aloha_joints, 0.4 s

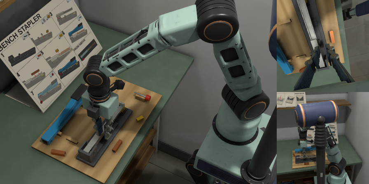R joints -52 20 -24 113 11 48 110, 403 224 947, 1 1 -100, -100 -2 -1, 20. Torso joints 329. Camera -35 766 1909, 33 -58 -74, -87 -49 0
[-0.900, 0.351, -0.425, 1.972, 0.196, 0.845, 1.918, 0.15, 0.329]

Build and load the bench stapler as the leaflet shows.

[-0.923, 0.318, -0.417, 2.129, 0.197, 0.725, 1.935, 0.15, 0.329]
